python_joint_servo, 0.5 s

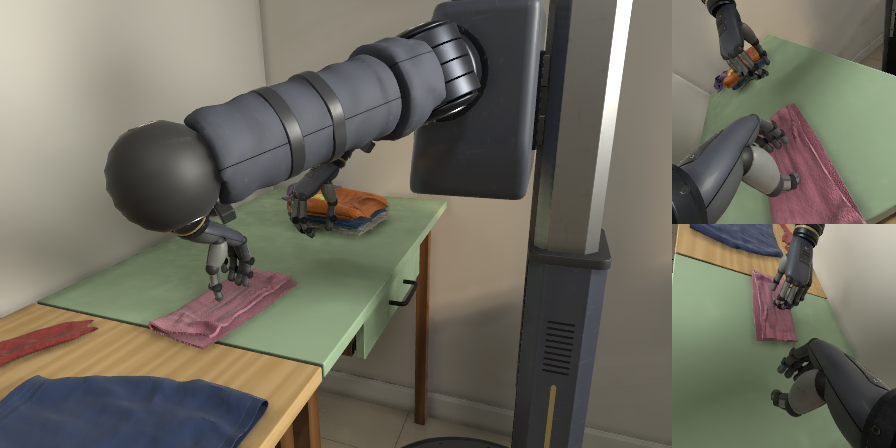R joints 60 39 -83 135 44 -75 45, 350 -32 882, -7 -8 -99, 65 76 -10, 26, tips 15 26 124, 21 67 125, 5 67 125, -12 68 121, -27 70 109. L joints 66 62 -87 109 106 -54 -61, 415 194 842, -1 0 -100, 9 100 0, 46, tips 15 -16 124, 21 -78 125, 4 -77 125, -13 -78 121, -28 -79 109. Torso joints 685. Base. Camera -75 823 1201, 39 -87 -31, -92 -40 -4
right.servo_j([1.055, 0.673, -1.448, 2.355, 0.763, -1.309, 0.790])
right.gripper.move(0.026)
right.move_thumb(0.015, 0.026, 0.124)
right.move_index(0.021, 0.067, 0.125)
right.move_middle(0.005, 0.067, 0.125)
right.move_ring(-0.012, 0.068, 0.121)
right.move_little(-0.027, 0.070, 0.109)
left.servo_j([1.149, 1.087, -1.519, 1.902, 1.850, -0.944, -1.063])
left.gripper.move(0.046)
left.move_thumb(0.015, -0.016, 0.124)
left.move_index(0.021, -0.078, 0.125)
left.move_middle(0.004, -0.077, 0.125)
left.move_ring(-0.013, -0.078, 0.121)
left.move_little(-0.028, -0.079, 0.109)
torso.move(0.685)
base.move(0.000, 0.000, 0.000)

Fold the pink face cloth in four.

right.servo_j([1.054, 0.673, -1.449, 2.355, 0.762, -1.309, 0.790])
right.move_middle(0.005, 0.067, 0.126)
right.move_ring(-0.013, 0.068, 0.121)
left.servo_j([1.139, 1.066, -1.557, 1.874, 1.845, -0.905, -1.087])
left.move_ring(-0.012, -0.078, 0.121)
left.move_little(-0.028, -0.080, 0.109)
